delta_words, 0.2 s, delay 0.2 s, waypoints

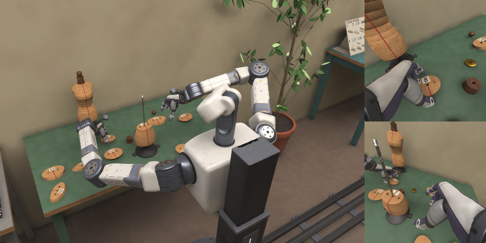R -71 897 1294, -39 90 -17, -47 -4 88, 54, tips 15 0 124, 15 94 125, 6 44 74, -10 40 66, -21 39 59. L -406 1082 1329, 40 91 14, 33 0 -94, 50, tips 15 -2 125, 15 -92 125, 6 -43 74, -10 -40 66, -22 -39 60. Base. Camera 1889, 1 59 81, 100 -1 0

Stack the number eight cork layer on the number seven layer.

R right 0 close 1t500499500i500500500m500499499r500500500l500500500 L down 10 ccw 1 open 1t500500500i500500500m500500500r500500500l500500500
